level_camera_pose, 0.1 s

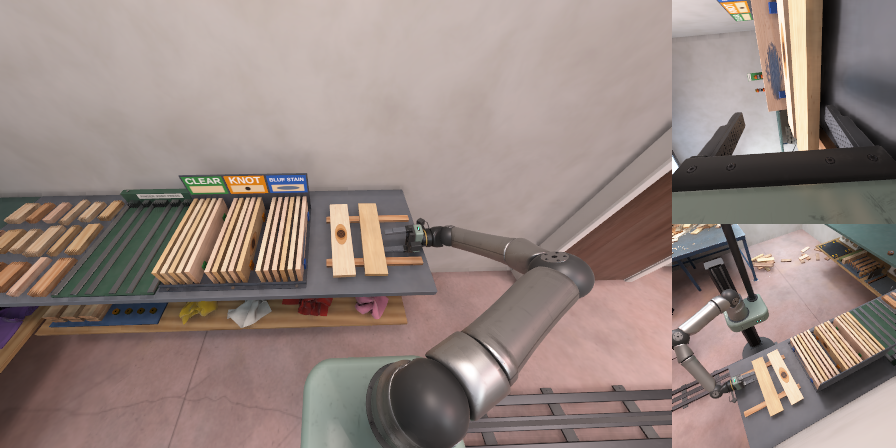R 192 677 521, -99 14 0, 14 99 0, 96. Base. Camera 737, 0 74 67, 100 0 0
R548669380401514500514599500096 B500500500

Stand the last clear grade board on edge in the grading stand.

R543669380401514500514599500096
